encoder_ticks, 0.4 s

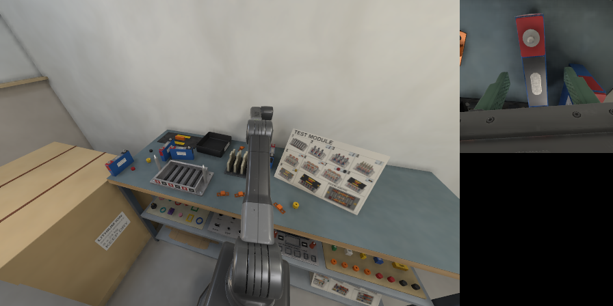R joints -10 75 18 0 87 -1, 821 69 81, 0 0 -100, 20 -98 0, 74. Torso joints 530. Base. Head 17 38. Camera -84 26 684, 75 23 -62, 29 -96 0
1933,2897,2252,2048,3043,2033,74,530,0,0,2048,2241,2480

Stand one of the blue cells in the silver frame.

1933,2896,2256,2048,3039,2033,74,530,0,0,2048,2239,2479
